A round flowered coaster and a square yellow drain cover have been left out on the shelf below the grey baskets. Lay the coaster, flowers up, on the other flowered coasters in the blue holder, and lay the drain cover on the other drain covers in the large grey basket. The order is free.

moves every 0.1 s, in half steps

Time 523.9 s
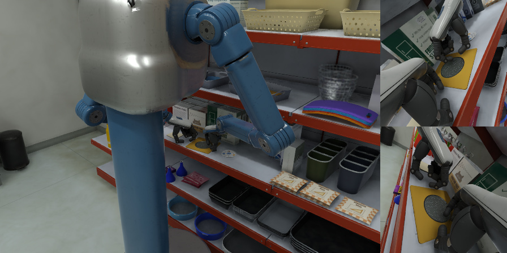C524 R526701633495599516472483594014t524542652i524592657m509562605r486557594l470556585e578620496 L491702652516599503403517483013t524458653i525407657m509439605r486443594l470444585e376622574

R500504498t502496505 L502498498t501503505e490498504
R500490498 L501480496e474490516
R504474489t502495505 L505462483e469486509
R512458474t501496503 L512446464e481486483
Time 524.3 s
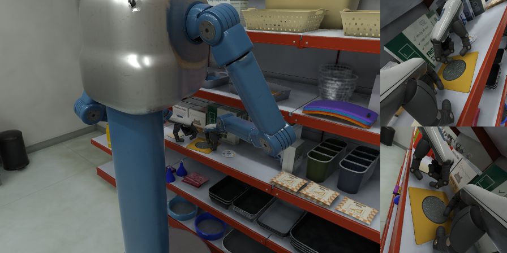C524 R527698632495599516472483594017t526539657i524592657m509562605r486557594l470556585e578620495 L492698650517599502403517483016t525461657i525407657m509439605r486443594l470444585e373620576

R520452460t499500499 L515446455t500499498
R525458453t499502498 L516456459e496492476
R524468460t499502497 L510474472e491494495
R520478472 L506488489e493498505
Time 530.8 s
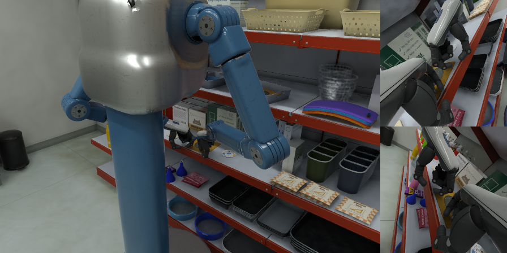C524 R513700611496598517476483596015t525541655i524592657m509562605r486557594l470556585e566621474 L487701629518598502402518488015t524459655i525407657m509439605r486443594l470444585e363612567

R509504492 L489504506
R515500490 L485500508
R516496487 L481496509
R516490487 L481490509e486492504
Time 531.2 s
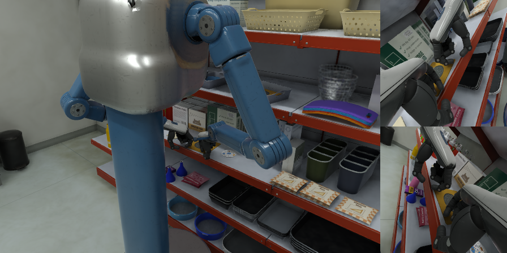C524 R516701610496598517476483596015t525541655i524592657m509562605r486557594l470556585e568620472 L484701631517598502402518488015t524459655i525407657m509439605r486443594l470444585e360611569

R514482488 L483482509
R514474484 L479474507
R515468477 L471466507
R513460468 L458458503
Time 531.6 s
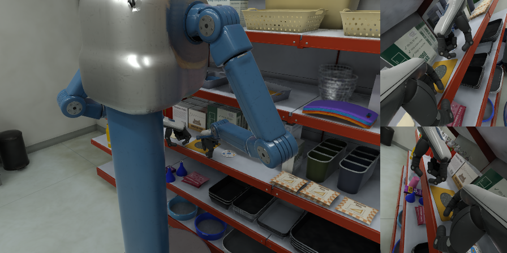C524 R519696607496598517476482596015t525541655i524592657m509562605r486557594l470556585e571617469 L480697633518598502402518488015t524459655i525407657m509439605r486443594l470444585e356608569

R508454460 L449456496
R507454454 L446456492e450454494
R505456453 L448456492e454454493
R503462459 L454462493
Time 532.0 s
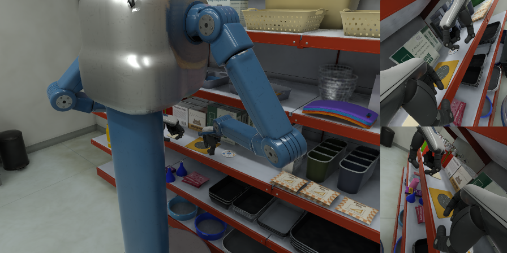C524 R521687598496598517476482595015t525541655i524592657m509562605r486557594l470556585e575611460 L470688632518598502402518488015t524459655i525407657m509439605r486443594l470444585e346599568

R503470467 L461470496
R502478475 L471478497
R501484484 L482484499
R501490492 L489490498
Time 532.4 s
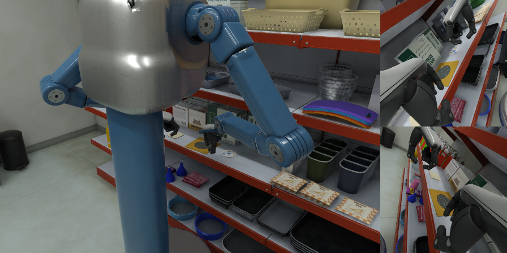C524 R521682593496598517476482595015t525541655i524592657m509562605r486557594l470556585e577608455 L464683631518598502402518488015t524459655i525407657m509439605r486443594l470444585e340592569

hold
hold
hold
R503508516 L517508507
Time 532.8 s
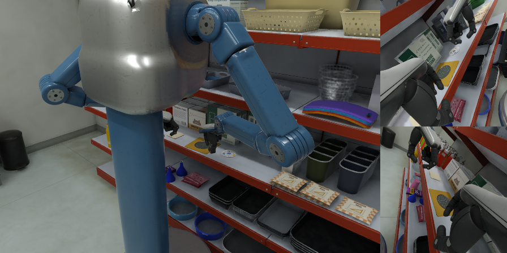C524 R522681593496598517476483596015t525541655i524592657m509562605r486557594l470556585e577607455 L463682631518598502402518488015t524459655i525407657m509439605r486443594l470444585e340592569

R505518534500502500500 L537518516
R509528555500504500500 L561528529e557566517
R511534569500506500500 L575534537e571576523
R515540579500508500500 L584538541500502500500e578578532
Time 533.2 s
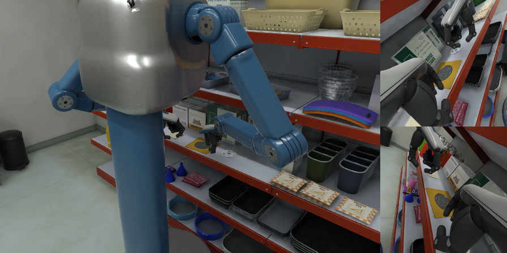C524 R523687603496599517478483596015t525541655i524592657m509562605r486557594l470556585e575613464 L474688636517598502402518488015t524459655i525407657m509439605r486443594l470444585e350603572

R515542579500508500500 L586538541e581574538
R514540575502506500500 L584536541e579564538
R511538565502506500500 L576534534502500500500e574556533
R505534544 L554532524e555538526
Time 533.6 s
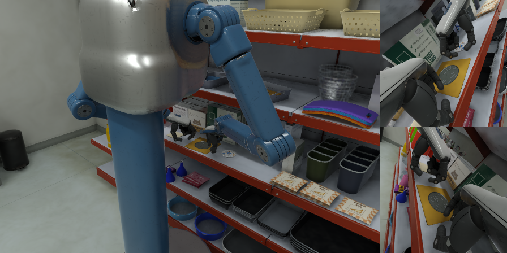C524 R526696618496599516483483597015t525541655i524592657m509562605r486557594l470556585e571620477 L491696645517599501402517489015t524459655i525407657m509439605r486443594l470444585e365617580

R500530522 L532532511e537524514
R497524507 L514530502e519512507
R496520501 L505522495e511506502
R496512499 L499512496e504502499
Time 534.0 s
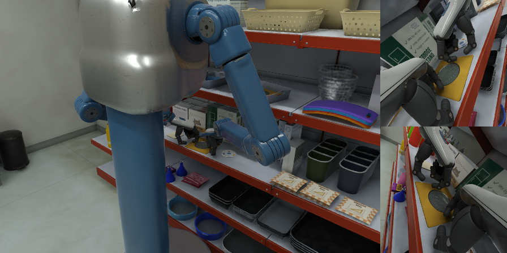C524 R526701622497599517484483597015t525541654i524592657m509562605r486557594l470556585e568622481 L495702647517599502402517489014t524459654i525407657m509439605r486443594l470444585e371620582

Le502500500
hold
Rt500499501 Lt501502501
hold
L500502498t501502502
R498500500t500499502 L502500498
R494500503 L505500493
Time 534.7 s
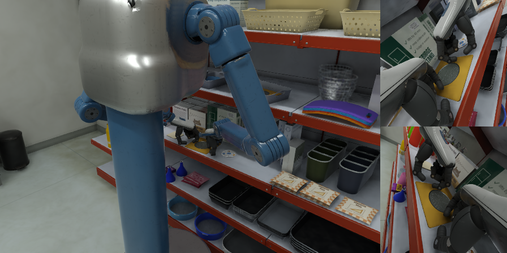C524 R525701622497599517484483597015t524541654i524592657m509562605r486557594l470556585e568622481 L496702647517599502402517489015t524459654i525407657m509439605r486443594l470444585e371620582

R487500508 L512502488
R485502508 L514502486t501501502
R487502506 L512502486
R489504506t504503500 L510504488
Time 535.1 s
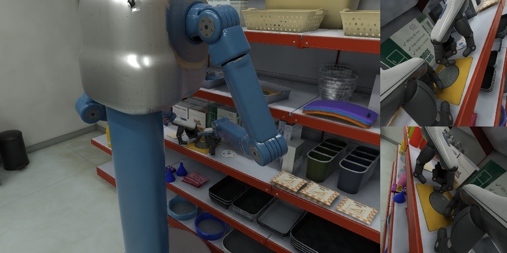C524 R524701623497599516483483597019t521537655i524592657m509562605r486557594l470556585e567623483 L497701645516599502402517489019t521463655i525407657m509439605r486443594l470444585e372621581

R491504506t505505500 L508506489t505496501
R490504504t506506500 L508506489t506494501
Rt507508500 Lt508493500
Rt508509499 Lt509491500
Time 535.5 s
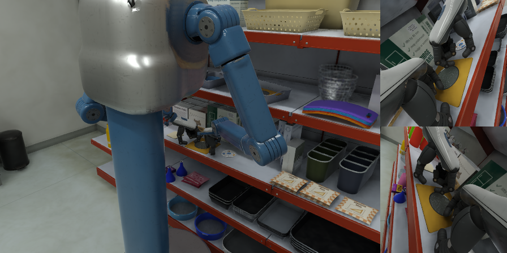C524 R524701624497599516483484597021t520535656i524592657m509562605r486557594l470556585e567623483 L498701645516599503402516489021t520465656i525407657m509439605r486443594l470444585e373621581

Rt509511499 Lt510490499
Rt509511498 Lt510488499
Rt510512498 Lt511487498
R492504501t510513498 L505506491t511486498
R494504499t510514497 L503506491t511486497
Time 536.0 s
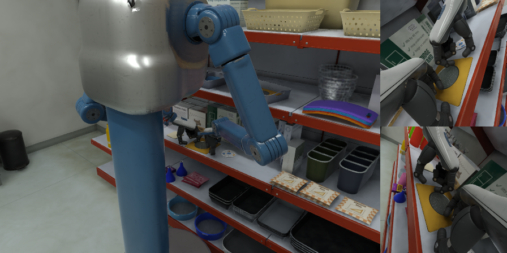C524 R524701623497599516483484597020t522536656i524592657m509562605r486557594l470556585e568623483 L498701645516599503402516490020t521464656i525407657m509439605r486443594l470444585e373621581

R494504499t510514497 L501506492t511485497
R494502499t510514497 L503506491t511485496
Rt509514497 L505504491
R490498502t509513496 L505500491t510486496
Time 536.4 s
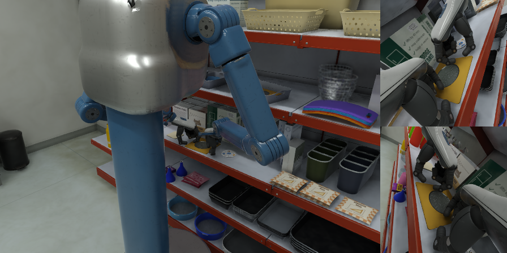C524 R525701623497599516483484597016t524540656i524592657m509562605r486557594l470556585e568623482 L497702646516599502402516490016t524461655i525407657m509439605r486443594l470444585e372621582

R488496504t508513496 L506498489
R488492504 L506494489t509487495
R488488504 L508490489
R488486504t507512495 L508488489e510502484
